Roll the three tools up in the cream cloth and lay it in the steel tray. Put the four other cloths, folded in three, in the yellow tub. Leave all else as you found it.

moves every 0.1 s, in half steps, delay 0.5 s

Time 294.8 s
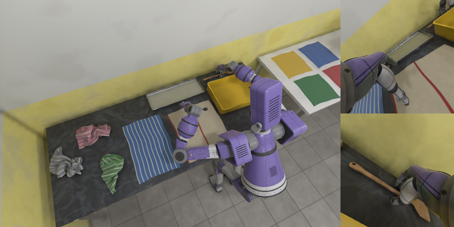C561 R606826529500600500462500593036t515521624i521572625m504573625r488573622e664772449 L527795414500600500537500407096t515512623i521394624m504394625r488393622e512788333

hold
hold
hold
Rt500502500i500498500m500497500r500497500
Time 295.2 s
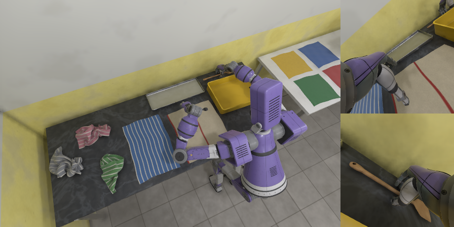C561 R606826529500600500462500593036t515521624i521572625m504573625r488573622e664772449 L527795414500600500537500407096t515512623i521394624m504394625r488393622e512788333

Rt500505500i500496500m500495500r500495500
Ri500496500m500495500r500495500
Rt500504500i500496500m500495500r500495500
Rt500503500i500496500m500495500r500495500
Rt500504500i500496500m500495500r500495500
Rt500504500i500496500m500495500r500495500
Rt500504500i500496500m500495500r500495500
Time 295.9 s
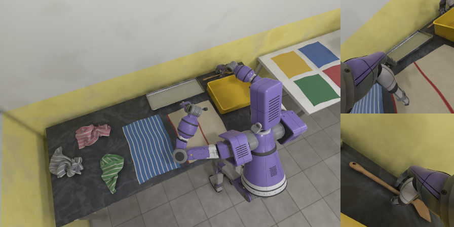C561 R606826529500600500462500593028t515525624i521569625m504568625r488569622e664772449 L527795414500600500537500407096t515512623i521394624m504394625r488393622e512788333

Rt500504500i500496500m500495500r500495500
Rt500504500i500495500m500494500r500495500
Rt500505500i500495500m500494500r500494500
Rt500505500i500495500m500494500r500494500
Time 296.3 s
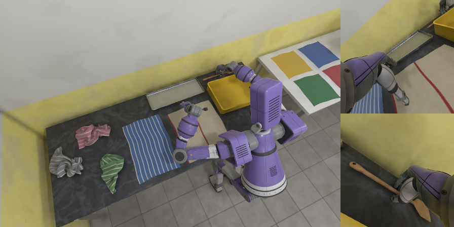C561 R606826529500600500462500593019t515529624i521564625m504562626r488563622e664772449 L527795414500600500537500407096t515512623i521394624m504394625r488393622e512788333

Rt500500499i500495500m500499499r500495500
Ri500495500m500500499r500499499
Rt500503499i500497500m500498499r500498499
Rt501512498i500497499m500495499
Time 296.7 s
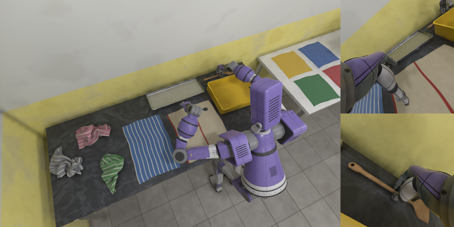C561 R606826529500600500462500593009t515533625i521558625m504556626r488556622e664772449 L527795414500600500537500407096t515512623i521394624m504394625r488393622e512788333

Rt502519495i499493497m500493498
Rt502524491i499489494m501492496r501497499
Rm501492496
Rt502523492i499488495m501491496
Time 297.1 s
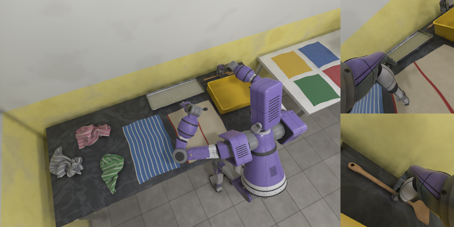C561 R606826529500600500462500593008t515532624i521555626m504555626r487553622e664772449 L527795414500600500537500407096t515512623i521394624m504394625r488393622e512788333

hold
hold
hold
R500496500
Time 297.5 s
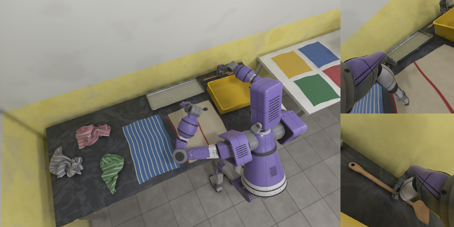C561 R606826529500600500462500593004t515535624i520554625m504554626r488552622e664772449 L527795414500600500537500407096t515512623i521394624m504394625r488393622e512788333

R500490500
R500482500
R501482498t502514494i500493497m500494497
R501478498t502512495i500492497
R501478498t502513495i500491497
R501482498t502514494i500490496
R500490500t502515494m500496498
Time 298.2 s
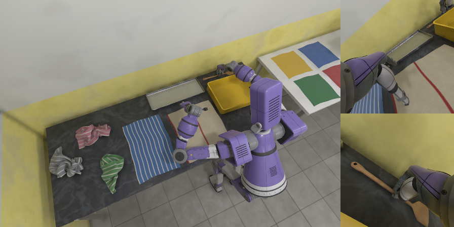C561 R606824529500600500462500593000t515542623i520551624m505551625r488550621e664771449 L527795414500600500537500407096t515512623i521394624m504394625r488393622e512788333

Ri499490495m500495498r500499500
Ri498490496
Ri498491496m500497498
Rt501505498i500503501m501493494r500499498
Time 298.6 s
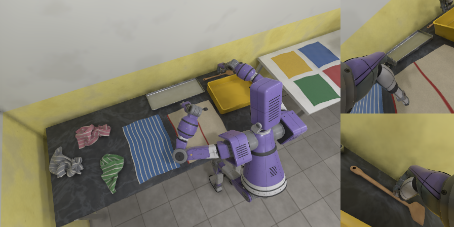C561 R606820528500600500462500593000t515543622i521552625m504549624r488550621e666769449 L527795414500600500537500407096t515512623i521394624m504394625r488393622e512788333

Rt500485503i500524504m502488480r501490488
Rt498458503i498538503m502490463r503485468
Rt496449500i496540499m501498461r499492457
Rt500464498i495529495m501506473r500502464
Rt502483497i497518495r501505481
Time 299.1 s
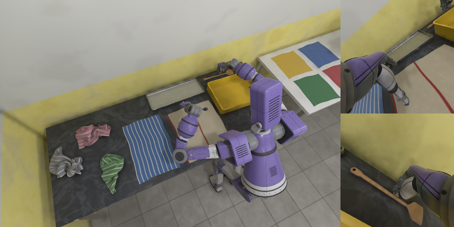C561 R606819528500600500462500593000t515544623i520552625m504548624r488549621e666769449 L527795414500600500537500407096t515512623i521394624m504394625r488393622e512788333

Rt502492498i498509497m500503495r501502494
Ri499503499r501502496
hold
hold
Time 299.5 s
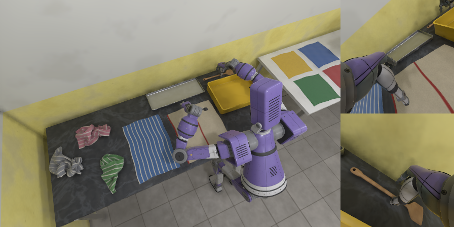C561 R606819528500600500462500593051t513501625i518593627m506539582r489535580e666769449 L527795414500600500537500407096t515512623i521394624m504394625r488393622e512788333

Rt500499500
hold
hold
hold
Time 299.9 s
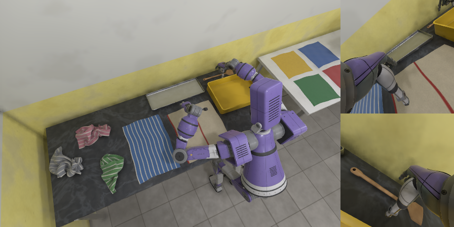C561 R606819528500600500462500593071t515489623i515606623m506544574r490540567e666769449 L527795414500600500537500407096t515512623i521394624m504394625r488393622e512788333

hold
R502500501t500509502i500490502
Rt500515502i500485502
R504502501t500515499i500484496
R504504501500502500500t500511494i500488491
R506504500t500510488i501489484
R506504500t501511485i501490487
R506502500t501511488i501490492
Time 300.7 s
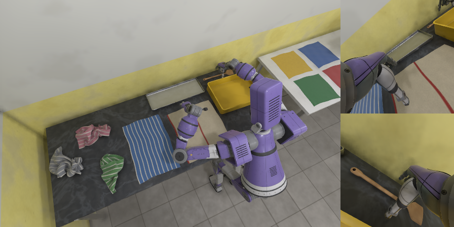C561 R607819528500600500462500593064t515492624i515599625m506544574r490540566e666769449 L527795414500600500537500407096t515512623i521394624m504394625r488393622e512788333

R504502501t501513493i501490498
R506502502500502500500i501495500
R506504502t500504499i500495500
R506504500i500497500
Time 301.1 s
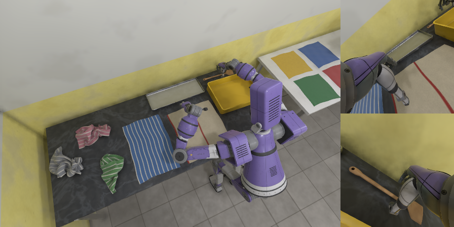C561 R608820528500600500463500593036t516510616i516580612m506544574r490540566e667769450 L527795414500600500537500407096t515512623i521394624m504394625r488393622e512788333

R506504502500502500500
R506504502t500502500
R506504502t500501500i500498499
R506502500t501504499i501495498m500500498r500500498
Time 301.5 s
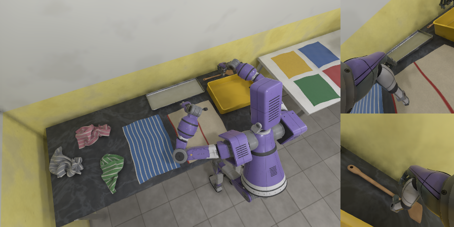C561 R609820529500600500464500593018t517524606i517570608m506544574r490540566e668769450 L527795414500600500537500407096t515512623i521394624m504394625r488393622e512788333

R506502500500502500500t501500500i500499500m500500501r499500500
R506504502t501501501i500502501m500500501r500500501
R506504502t500500501
R504504501
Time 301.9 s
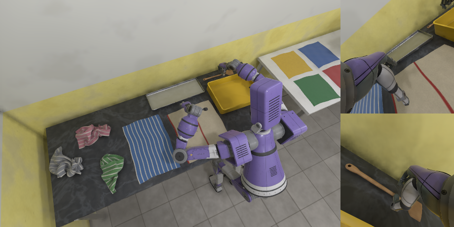C561 R610821529500600500465500594015t517525606i517567608m506544574r490540566e668770450 L527795414500600500537500407096t515512623i521394624m504394625r488393622e512788333

R506502500500502500500
R506502500
R504502501
R504502501
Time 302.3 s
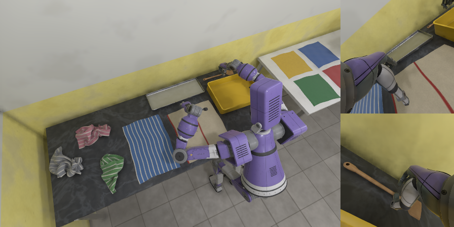C561 R611822529500600500466500594014t518526607i518566608m506543574r490540566e669770450 L527795414500600500537500407096t515512623i521394624m504394625r488393622e512788333

R502502501
hold
hold
hold
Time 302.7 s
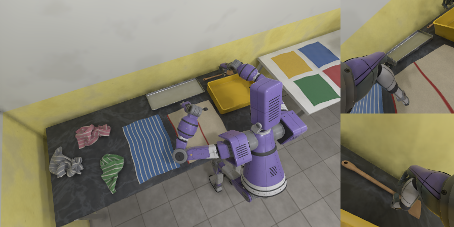C561 R612822529500600500467500594014t517527607i518567608m506544574r490540566e670770450 L527795414500600500537500407096t515512623i521394624m504394625r488393622e512788333

R500512500
R500524500
R500530500
R500528500
R500518500
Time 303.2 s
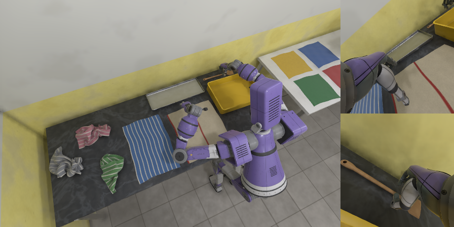C561 R613823529500600500467500594014t517527607i518567608m506544574r490540566e671770450 L527795414500600500537500407096t515512623i521394624m504394625r488393622e512788333

hold
hold
hold
hold
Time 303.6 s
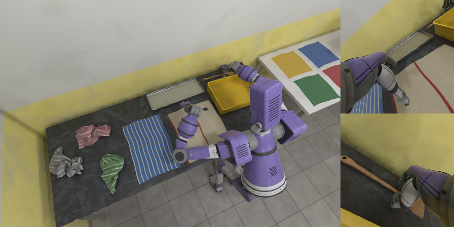C561 R613828529500600500467500594014t517527607i518567608m506544574r490540566e670773450 L527795414500600500537500407096t515512623i521394624m504394625r488393622e512788333

R500504500
R500506500
R500506500
R500506500
R498506499500502500500
R498506499
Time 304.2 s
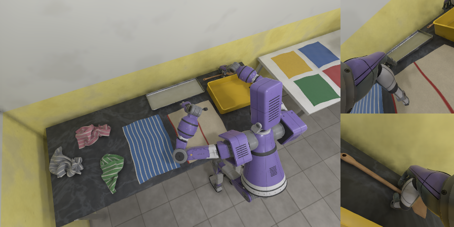C561 R613829529500600500467500594014t517527607i518567608m506544574r490540566e670774450 L527795414500600500537500407096t515512623i521394624m504394625r488393622e512788333

R500506500
R500508500
R500500500
hold
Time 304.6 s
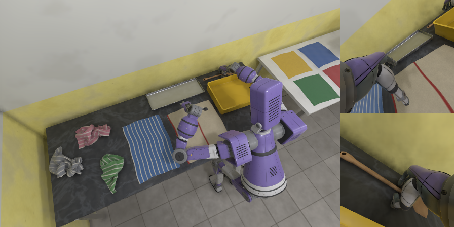C561 R613831529500600500467500594014t517527607i518567608m506544574r490540566e669774450 L527795414500600500537500407096t515512623i521394624m504394625r488393622e512788333

Ri499500500
hold
hold
hold
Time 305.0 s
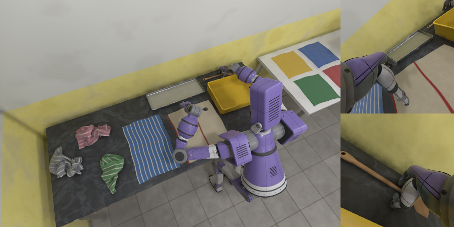C561 R613831529500600500468500595014t517527607i518567608m506544574r490540566e669774449 L527795414500600500537500407096t515512623i521394624m504394625r488393622e512788333

Rt500503500i500497501
Rt500505500i500495501
hold
Rt500503500i501494500
Ri501494500
Rt500502500i501494500
Rt500502500i500495500
Rt500503500i500495500
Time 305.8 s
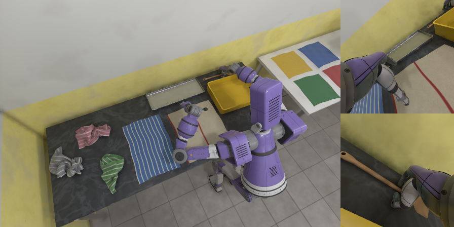C561 R613831529500600500468500595009t517530607i518564608m506543574r490540566e669774450 L527795414500600500537500407096t515512623i521394624m504394625r488393622e512788333

Rt500499499i500499499
Rt501501498i501497498m500500499r500500499
Rt501504497i501495497m500500497r500500497
R500502500t501506497i501495497
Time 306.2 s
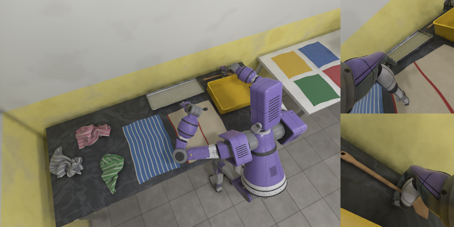C561 R613831529500600500468500595003t517533607i519558608m506543574r490540566e669774449 L527795414500600500537500407096t515512623i521394624m504394625r488393622e512788333

Rt500505498m500500497r500500497
R500502500t500505498i501494497m500500497r500500497
Rm500500497
Rm500500497r500500497
R500504500
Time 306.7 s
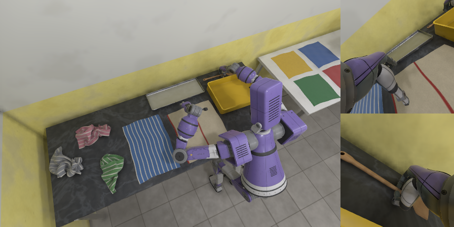C561 R613831529500600500468500595001t518534606i519555607m506543572r490540564e669774449 L527795414500600500537500407096t515512623i521394624m504394625r488393622e512788333

Rm500500497r500501497
hold
R500502500m500500497r500501498
hold
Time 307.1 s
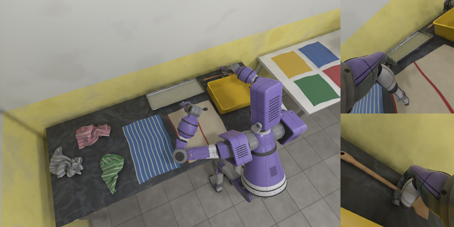C561 R613831529500600500468500595000t518535606i519555607m506544568r490540560e669774449 L527795414500600500537500407096t515512623i521394624m504394625r488393622e512788333

Rm500501498r499501499
hold
hold
R500504500
hold
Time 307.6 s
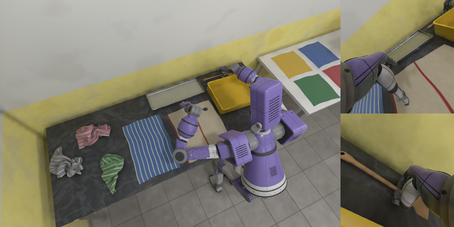C561 R613831529500600500468500595000t518535606i519555607m506544563r490542557e669774449 L527795414500600500537500407096t515512623i521394624m504394625r488393622e512788333

hold
R500502500
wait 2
R500494500
R500488500
R500484500
R500484500501500498500
R502482501
R500482500
R500482500
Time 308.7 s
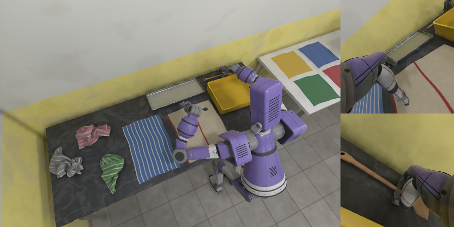C561 R613830529500600500467500595000t518535606i519555608m506545563r489542556e669774450 L527795414500600500537500407096t515512623i521394624m504394625r488393622e512788333

R500484500
hold
R500498500
hold
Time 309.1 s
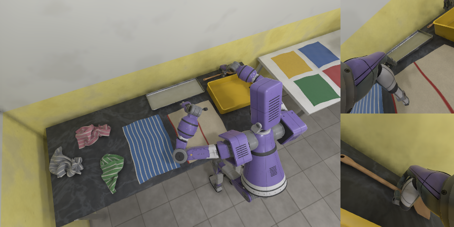C561 R613826529501600500467500595000t518535606i519555608m506545563r489542556e670772450 L527795414500600500537500407096t515512623i521394624m504394625r488393622e512788333

hold
R501484498
R501468498
R501450498
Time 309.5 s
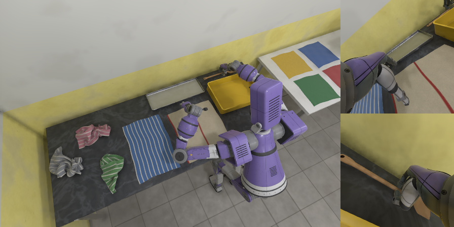C561 R613824529501600500467500595000t518535606i519555608m506545563r489542556e670771450 L527795414500600500537500407096t515512623i521394624m504394625r488393622e512788333

R499438496499500502500
R499430491
R501426485
R501428473
R503434463500498500500
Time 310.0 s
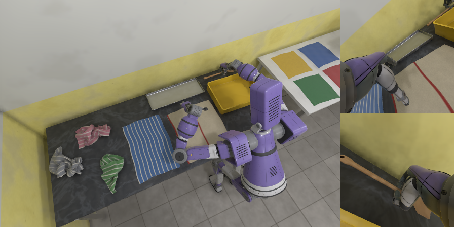C561 R613820529501600500467500595000t518535606i519555608m506545563r489542556e671768450 L527795414500600500537500407096t515512623i521394624m504394625r488393622e512788333

R506446449
R508458437
R509470429498498499500
R507478426
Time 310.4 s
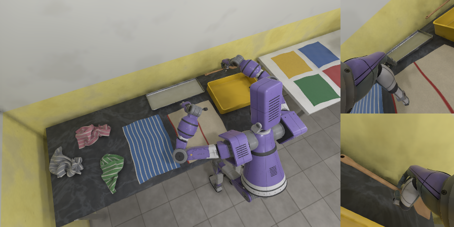C561 R613805527500600500467500595000t518535606i519555608m506545563r489542556e675761450 L527795414500600500537500407096t515512623i521394624m504394625r488393622e512788333

R506488424
R505496421498498499500
R503500420
R500500422497496501500
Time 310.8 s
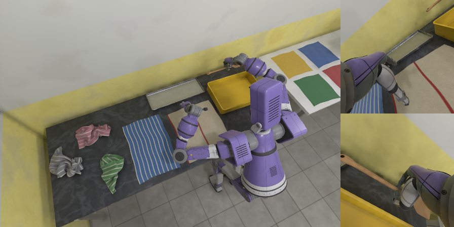C561 R614794515500600501466499594000t518535606i519555608m506545563r489542556e686756449 L527795414500600500537500407096t515512623i521394624m504394625r488393622e512788333

R499502421
R499502421498498499500
R498502429498498499500
R498500440e510488495
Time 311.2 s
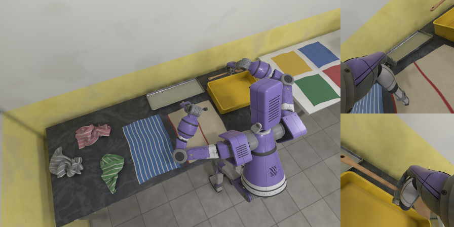C561 R615791498500600501465499594000t518535606i519555608m506545563r489542556e694754447 L527795414500600500537500407096t515512623i521394624m504394625r488393622e512788333

R500500453498498499500
R499500468
R498502482
hold
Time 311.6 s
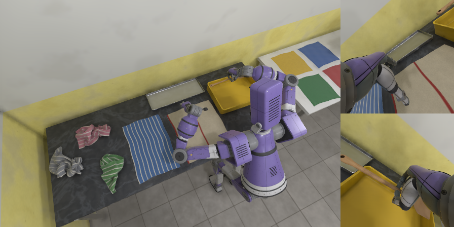C561 R615792482500600501463499593000t518535606i519555608m506545563r489542556e699754446 L527795414500600500537500407096t515512623i521394624m504394625r488393622e512788333

R500500500
hold
hold
B497503500
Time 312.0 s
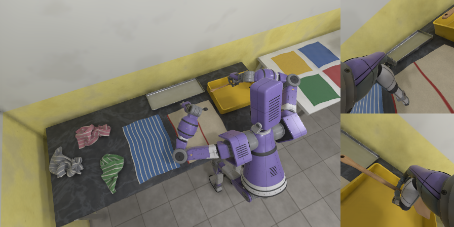C561 R614792473500600500463500593000t518535606i519555608m506545563r489542556e699752445 L527795414500600500537500407096t515512623i521394624m504394625r488393622e512788333

B492508500
B486514501
B480519501
B475524501
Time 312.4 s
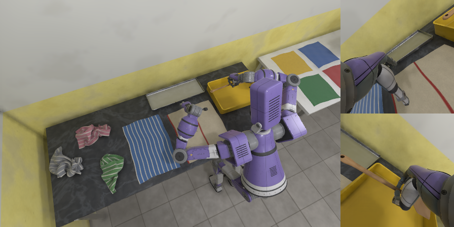C561 R614792473500600500462500593000t518535606i519555608m506545563r489542556e699752445 L527795414500600500537500407096t515512623i521394624m504394625r488393622e512788333

B471528501
B467532501
B465534501
B463536502
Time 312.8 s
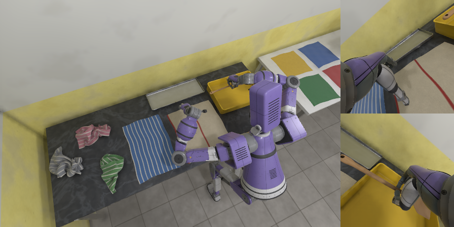C561 R611792466500600500462500593000t518535606i519555608m506545563r489542556e696752439 L524795407500600500537500407096t515512623i521394624m504394625r488393622e509788326

B462536502
B462537502
B465535501
B466534501
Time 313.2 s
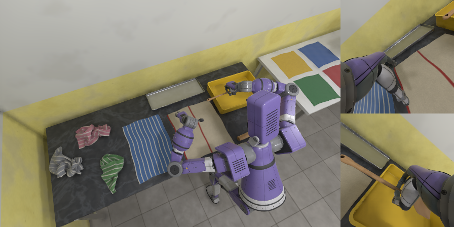C561 R604792448500600500462500593000t518535606i519555608m506545563r489542556e689752421 L517795389500600500537500407096t515512623i521394624m504394625r488393622e501788308

B469530501
B472526502
B477521501
B483517501
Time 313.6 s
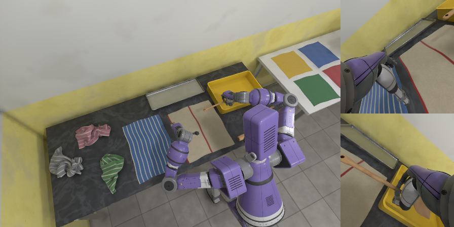C561 R594792427500600500462500592000t518535606i519555608m506545563r489542556e680752401 L508795368500600500538500407096t515512623i521394624m504394625r488393622e493788286

B488512500
B494506500
hold
Rt499504498i501493496r500501499
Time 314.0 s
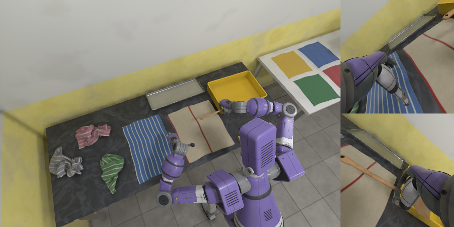C561 R588792411500600500461500592000t518535606i519555608m506545563r489542556e673752386 L501795351500600500538500408096t515512623i521394624m504394625r488393622e487788270

hold
hold
hold
hold
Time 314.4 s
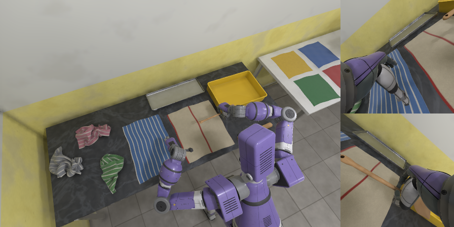C561 R586792407500600500461500592000t518535606i519555608m506545563r489542556e671752381 L499795347500600500538500408096t515512623i521394624m504394625r488393622e485788266

hold
R500494500 L500496500
R500482500e497502501 L500484500e499482497
R500468500e497496501 L500468500e499464496
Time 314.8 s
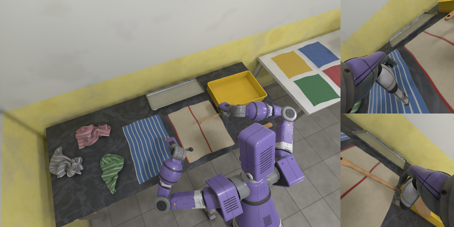C561 R586792408500600500461500592000t517535606i519555608m506545563r489543556e671752382 L500795347500600500538500408096t515512623i521394624m504394625r488393622e485788266

R500454500e496484501 L500454500502500501500e501454498
R500448500502500501500e494476498 L501448498e501456503
R501450498e496472499 L500450500e501458504
R500454500e497470497 L500454500e501458503
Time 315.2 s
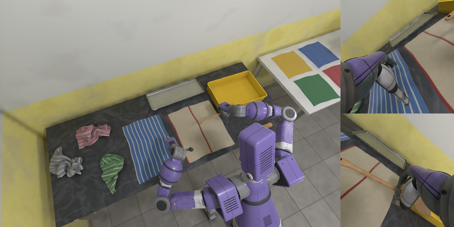C561 R586790408500600500461500592000t517535606i519555608m506545563r489543556e671752382 L500794347500600500538500407096t515512623i521394624m504394625r488393622e485787266

R500458500e497470497 L500460500e502460501
R500460500e497468497 L500460500e502460501
R500464500e499468496 L500464500e503464499
R500462500e498468495 L500462500e503462499
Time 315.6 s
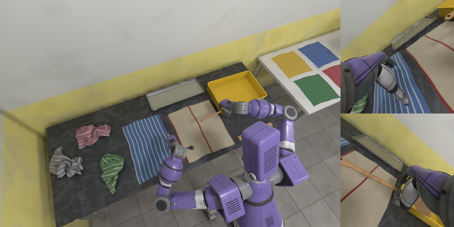C561 R586779407500600501461499592000t517535606i519555608m506545563r489543556e670747381 L500783347500600501538501408096t515512623i521394624m504394625r488393622e485777267

R500458500e498468495 L500460500e503460499
R500462500e498468495 L500460500e503460499
R500468500e498470495 L500466500e503464497
R500476500e498474495 L500474500e505466493
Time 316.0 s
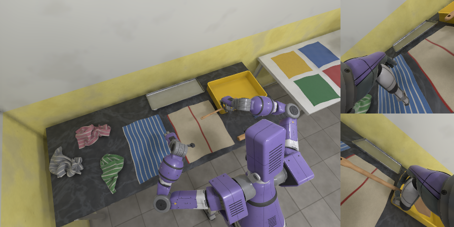C561 R586771407500600501461499592000t517535606i519555608m506545563r489543556e670741381 L500775347500600501538501408096t515512623i521394624m504394625r488393622e485769267

R500494500498500499500e499490497 L500492500498500499500e505478491
hold
hold
R500498500 L500500500
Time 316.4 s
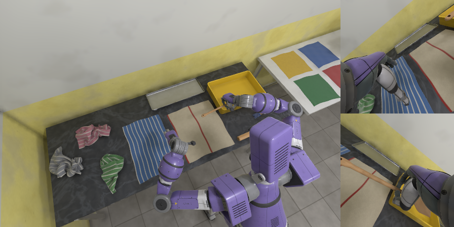C561 R586762407500600501461499592000t517535606i519555608m506545563r489543556e669734379 L500766347500600501538501408096t515512623i521394624m504394625r488393622e486760266

hold
R500498500
R494506492
R490518481500502500500
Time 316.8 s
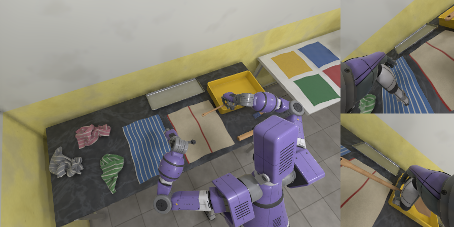C561 R586762408500600500461500592000t517535606i519555608m506545563r489543556e669733379 L500766347500600500538500408096t515512623i521394624m504394625r488393622e487757265

R482532468500504500500
R477542458500504500500
R473552450500504500500
R473558450500504500500
